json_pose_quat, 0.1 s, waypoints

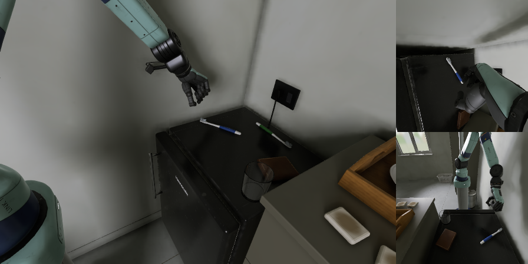R 579 210 135, 12 -49 -87, 81 55 -20, 13, tips 17 27 106, 18 66 107, 6 43 74, -10 40 66, -22 39 60. Camera 209 -358 512, 45 67 -59, 85 -52 6
{"arm": {"position": [0.579, 0.210, 0.135], "rotation": [0.165, 0.429, 0.865, -0.199], "gripper": 0.013, "thumb": [0.017, 0.027, 0.106], "index": [0.018, 0.066, 0.107], "middle": [0.006, 0.043, 0.074], "ring": [-0.010, 0.040, 0.066], "little": [-0.022, 0.039, 0.060]}}

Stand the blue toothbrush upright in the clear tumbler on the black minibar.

{"arm": {"position": [0.663, 0.206, 0.060], "rotation": [0.171, 0.458, 0.860, -0.148], "index": [0.017, 0.066, 0.108], "middle": [0.006, 0.043, 0.075], "ring": [-0.010, 0.040, 0.067], "little": [-0.021, 0.039, 0.060]}}
